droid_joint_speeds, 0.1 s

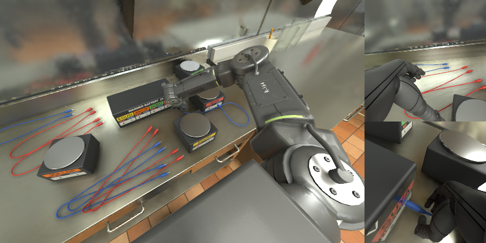R joints 95 40 -125 92 63 -70 163, 582 -274 23, 36 22 -91, -1 -97 -24, 8, tips 14 24 91, 15 54 91, 6 36 62, -8 34 55, -18 33 49. L joints 114 80 -116 103 85 -38 57, 561 361 211, 20 -50 -84, -94 -34 -3, 81, tips 13 10 103, 18 -89 104, 3 -90 105, -11 -90 102, -24 -88 86. Torso joints 788. Base. Head -30 51. Camera 119 -37 552, 54 -32 -78, -51 -86 0

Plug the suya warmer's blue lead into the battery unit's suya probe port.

[0.23, 0.22, 0.03, 0.36, 0.04, -0.20, -0.01, 0.90, 0.000, 0.000, 0.000, 0.000, 0.000, 0.000, 0.000, 0.000, 0.000, 0.000, 0.000, 0.000, 0.000, 0.000, 0.000, 0.00, 0.00, 0.00, 0.00, 0.00, 0.00, 0.00, 0.00, 0.000, 0.000, 0.000, 0.000, 0.000, 0.000, 0.000, 0.000, 0.000, 0.000, 0.000, 0.000, 0.000, 0.000, 0.000, 0.000, 0.000, 0.000, 0.00, 0.00, 0.00]
